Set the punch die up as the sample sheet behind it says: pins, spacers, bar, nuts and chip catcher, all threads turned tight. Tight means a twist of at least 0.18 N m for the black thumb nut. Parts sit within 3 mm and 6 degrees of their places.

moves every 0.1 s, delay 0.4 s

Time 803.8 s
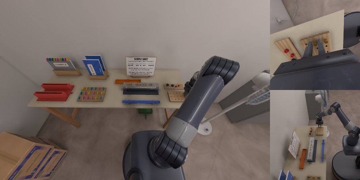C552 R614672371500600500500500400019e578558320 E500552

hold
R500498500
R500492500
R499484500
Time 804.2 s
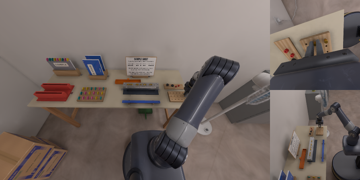C552 R614672371500600500500500400010e578558320 E500552

R494475501
R487471503
R474476507
R462483512
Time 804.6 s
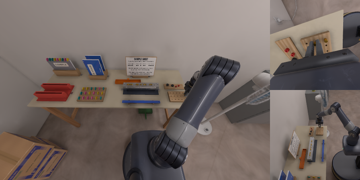C552 R613669371500600500500500400010e577556319 E500552

R454487514
R451487515
R450487515
R451487515
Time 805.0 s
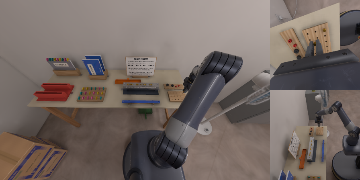C552 R603659375500600500500500400010e569550317 E500552

R451487515
R451487515
R451487515
R453487514
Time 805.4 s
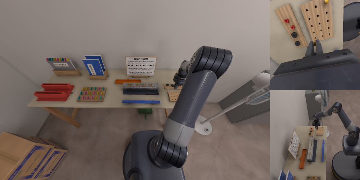C552 R582653379501600500500500400010e558545315 E500552

R459489512
R468492510
R476497507
R480501506
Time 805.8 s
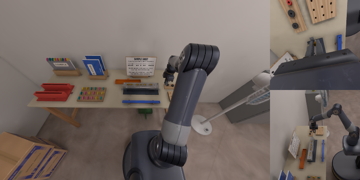C552 R561647386501600500500500400010e548543316 E500552

R478508507
R475515507
R482519504
R493516501
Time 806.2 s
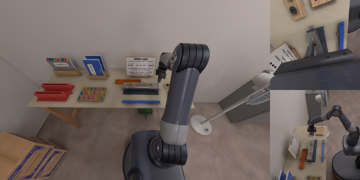C552 R549646389500600500500500400010e543544318 E500552

R499509500
R500502499
hold
hold
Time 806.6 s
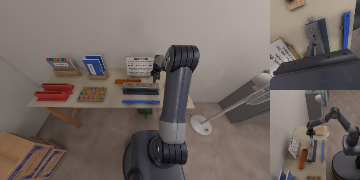C552 R542653392500600500500500400010e540547322 E500552

hold
hold
hold
R501499499
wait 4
R500501500
R500503500
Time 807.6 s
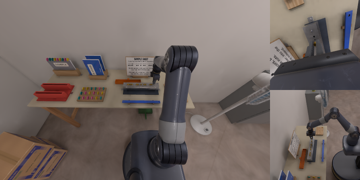C552 R542654392500600500500500400010e540547322 E500552

R501504499
R501503499
R500504499
R500504499
R500504499
R501504499
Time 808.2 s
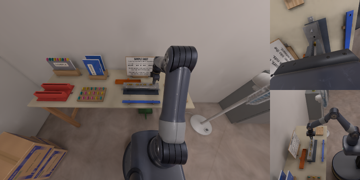C552 R542655392500600500500500400010e540548323 E500552

R501505499
R500504499
R500504499
R500504499
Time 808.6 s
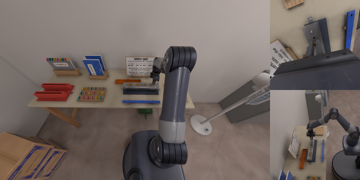C552 R541657392500600500500500400010e540549324 E500552

R501505499
hold
R500501499
hold
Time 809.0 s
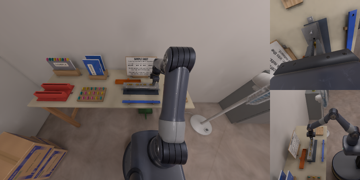C552 R541659392500600500500500400010e540550325 E500552

hold
R500499499
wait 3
R501499499500500500510
R501499499500500500508
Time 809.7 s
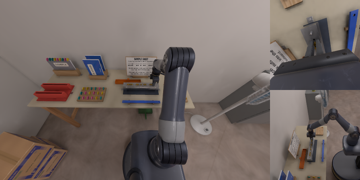C552 R541660392500600500500500400010e540550325 E500552

hold
hold
R500497499
R500491499
R501486499500500500506
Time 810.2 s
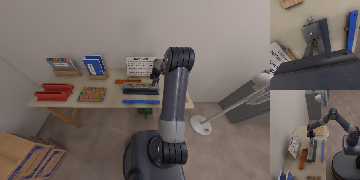C552 R542660392500600500500500400018e540550325 E500552

R504486498
R509487496
R518487491
R522488489
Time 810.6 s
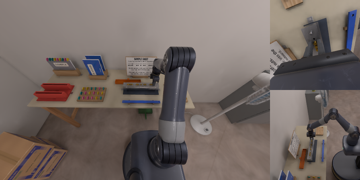C552 R542657392500600500500500400020e540549324 E500552

R519492491
R517497492
R523499489
R532501485
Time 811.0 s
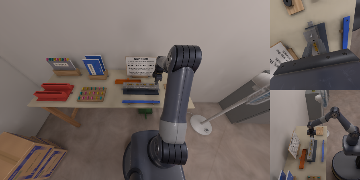C552 R548652389500600500500500400024e543545320 E500552

R540503481
R545505480
R547506479
R546506479
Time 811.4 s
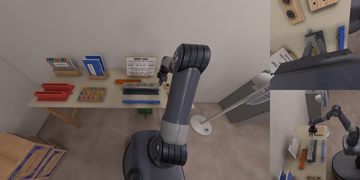C552 R559652384500600500500500400024e548544317 E500552

R546506478
R546507479
R546507479
R546507478
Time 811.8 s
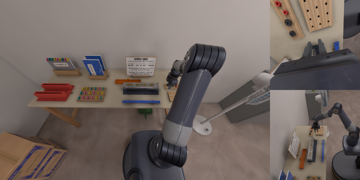C552 R578654376500600500500500400024e557543314 E500552

R546507478
R542508481
R533510485
R523512489
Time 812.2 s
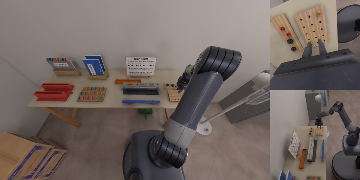C552 R598657367500600500500500400024e567545311 E500552

R512514494
R504513497
R500507499
hold
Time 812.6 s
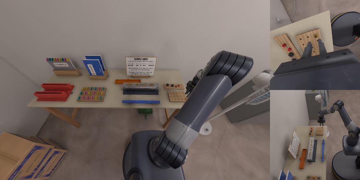C552 R613663363500600500500500400024e575549312 E500552

hold
hold
hold
hold
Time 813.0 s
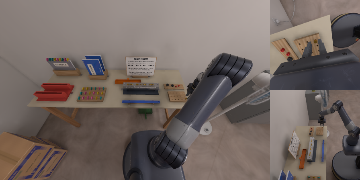C552 R614667362500600500500500400024e577551313 E500552

hold
R499500500
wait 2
R499499499
hold
R500500500500500500495
R500504500
R499509499
R499512499
R500511499
R500507499
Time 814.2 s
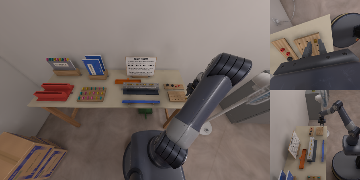C552 R614667363500600500500500400019e577551314 E500552

R500503499
hold
R500499500500500500481
hold
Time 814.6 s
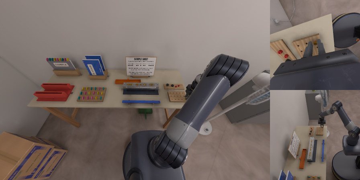C552 R614672362500600500500500400019e578554315 E500552

hold
hold
hold
R499493499
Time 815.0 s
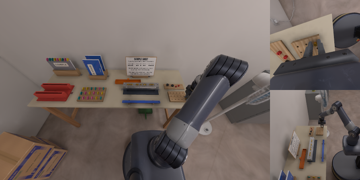C552 R614672362500600500500500400012e578554315 E500552

R499484500
R495476502
R490472504
R477475510
R465482516
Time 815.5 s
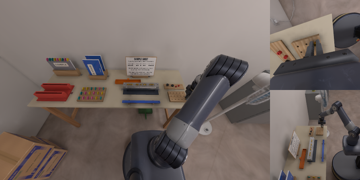C552 R614671362500600500500500400010e577552314 E500552

R456487520
R453488521
R452487521
R452488521
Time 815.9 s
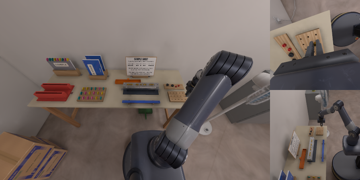C552 R606660366500600500500500400010e570547313 E500552

R453488522
R453487522
R453487521
R453488521
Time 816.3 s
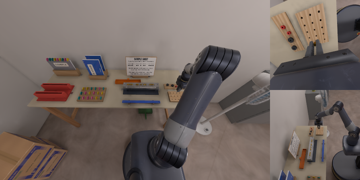C552 R586654373500600499500499400010e559543313 E500552

R455489520
R457491519
R467494515
R478498510
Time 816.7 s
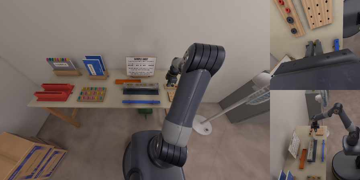C552 R566648382501600500500500400010e549542315 E500552

R485506507
R487514505
R492518503
R497518501
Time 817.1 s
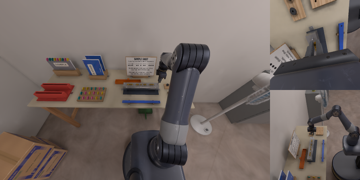C552 R550645390500600500500500400010e543544318 E500552

R500512499
hold
hold
hold
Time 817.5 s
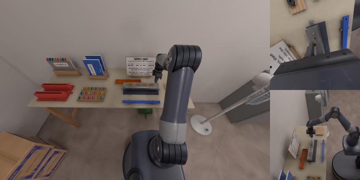C552 R545652392500600499500499400010e541547322 E500552

hold
hold
hold
hold
R501499499
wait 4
R501501499
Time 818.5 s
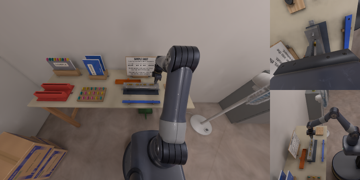C552 R545654392500600500500500400010e542548323 E500552

R501502499
R501503499
R500504499
R500504499
R500504499
R500504499
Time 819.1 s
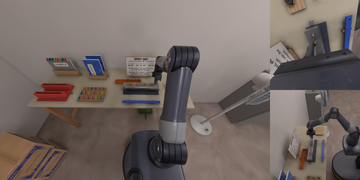C552 R545655392500600500500500400010e542548323 E500552

R500504499
R500504499
R501505499
R501505499
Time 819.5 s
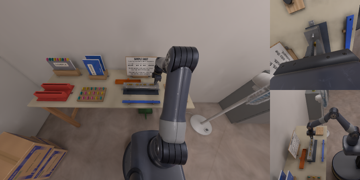C552 R545657392500600500500500400010e542549324 E500552

R500504499
R500504499
R500504499
hold
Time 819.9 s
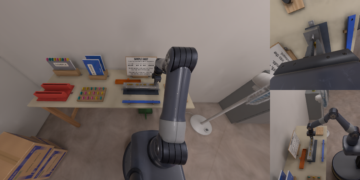C552 R545659392500600500500500400010e542550325 E500552

hold
R501501499500501500510
R501501499500501500508
R500500499500500500500
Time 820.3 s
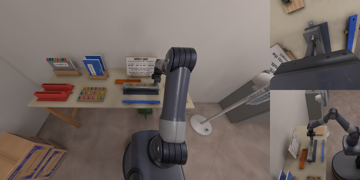C552 R545660392500600500500500400010e542550326 E500552

R500499499
R500496499
R501488499
R502480500500500500511
R506478500
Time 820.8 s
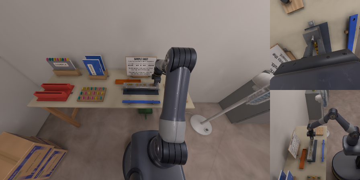C552 R545661392500600500499500400018e542550326 E500552

R511480501
R515488501
R522497502
R535504503
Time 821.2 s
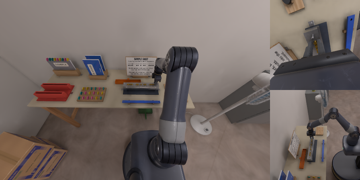C552 R546655392500600500499500400026e542548323 E500552

R546507505
R551511506
R552514506
R552515506
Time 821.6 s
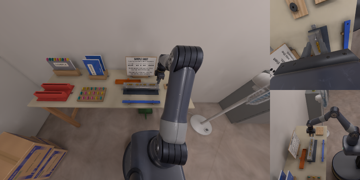C552 R554651393500600500499500400029e547549323 E500552

R551515506
R552515505
R549516505
R541517504
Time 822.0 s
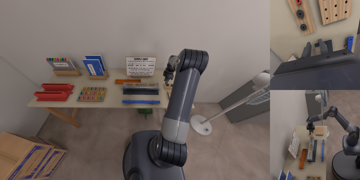C552 R576657396500600499499499400029e558556328 E500552

R529517503
R516517501
R506514500
R501507499
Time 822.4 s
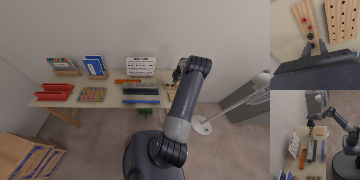C552 R597664399500600499499499400029e569567331 E500552

hold
hold
hold
hold
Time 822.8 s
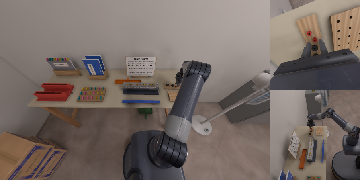C552 R603672402500600499500499400029e572573335 E500552

hold
hold
R499499499
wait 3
R500504500500500500494
R500510500
R500512499
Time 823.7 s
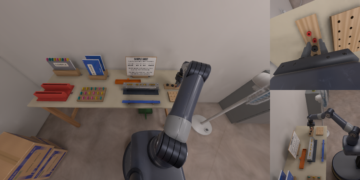C552 R603672402500600500500500400029e572573335 E500552

R499511499
R500506499
hold
R500499499
R499499499501500500484
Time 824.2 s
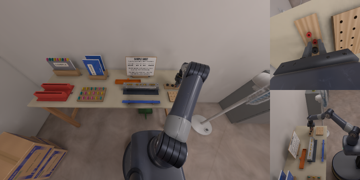C552 R603676402500600499500499400023e573576336 E500552

hold
R500499499500500500500
hold
hold
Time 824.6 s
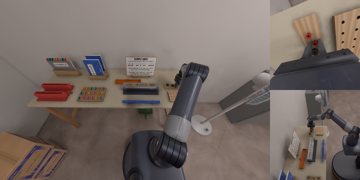C552 R603678402500600500500500400023e573576336 E500552

hold
R499491499
R497483499
R488478499
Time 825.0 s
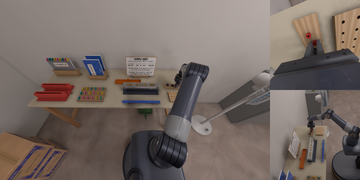C552 R603678402500600500500500400015e573576336 E500552

R477479498
R464479498
R455478497
R450478496
R449477496
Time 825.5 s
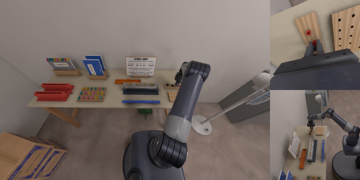C552 R599671402500600500500500400015e569569334 E500552

R449477497
R450478497
R449482496
R448485496
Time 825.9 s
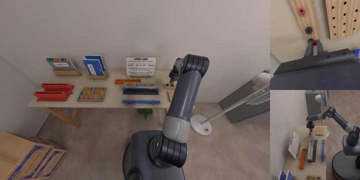C552 R580661398500600500499500400015e558557329 E500552

R447489496
R447494496
R446497497
R446497497
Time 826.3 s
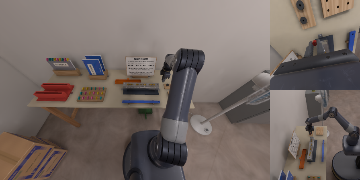C552 R558652397500600500499500400015e546550325 E500552

R446497496
R446498496
R446498496
R446498496
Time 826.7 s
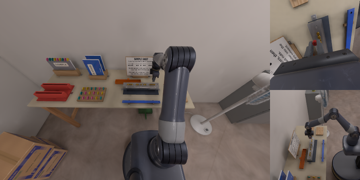C552 R535650396500600500499500400015e535548323 E500552

R446497496
R446497497
R446498496
R448498496
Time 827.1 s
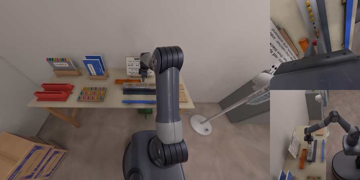C552 R511649394500600500499500400015e524549323 E500552

R454498496
R463501497
R478506498
R491510499
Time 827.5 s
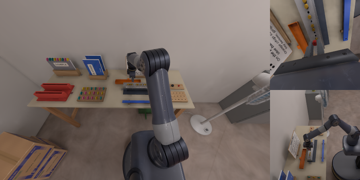C552 R487648393500600500499500400015e513552323 E500552

R498506499
hold
hold
hold
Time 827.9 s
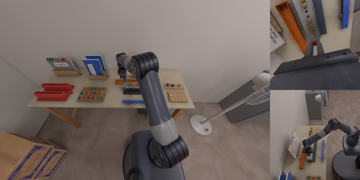C552 R474650392500600500499500400015e507556324 E500552

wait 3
R502500499
hold
R502499500
hold
hold
